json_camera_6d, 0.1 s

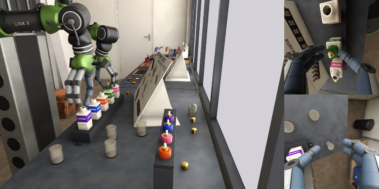R -182 19 576, -5 99 -12, -18 -12 -98, 52, tips 0 -35 145, 12 34 146, -12 34 146. L -167 -48 938, 22 95 23, -90 11 43, 34, tips 0 26 145, 12 -25 146, -12 -25 146. Base. Camera 377, -2 -95 -32
{"right": {"position": [-0.182, 0.019, 0.576], "rotation": [0.983, 0.024, -0.180, -0.176, -0.125, -0.976], "gripper": 0.052, "thumb": [0.000, -0.035, 0.145], "index": [0.012, 0.034, 0.146], "middle": [-0.012, 0.034, 0.146]}, "left": {"position": [-0.167, -0.048, 0.938], "rotation": [-0.386, 0.297, -0.873, -0.896, 0.106, 0.432], "gripper": 0.034, "thumb": [0.000, 0.026, 0.145], "index": [0.012, -0.025, 0.146], "middle": [-0.012, -0.025, 0.146]}, "base": [0.000, 0.000, 0.000]}

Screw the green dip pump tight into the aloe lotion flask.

{"right": {"position": [-0.182, 0.019, 0.576], "rotation": [0.983, 0.024, -0.180, -0.176, -0.125, -0.976], "gripper": 0.052, "thumb": [0.000, -0.035, 0.145], "index": [0.012, 0.034, 0.146], "middle": [-0.012, 0.034, 0.146]}, "left": {"position": [-0.167, -0.048, 0.937], "rotation": [0.264, 0.293, -0.919, -0.939, 0.296, -0.175], "gripper": 0.034, "thumb": [0.000, 0.026, 0.145], "index": [0.012, -0.025, 0.146], "middle": [-0.012, -0.025, 0.146]}, "base": [0.000, 0.000, 0.000]}
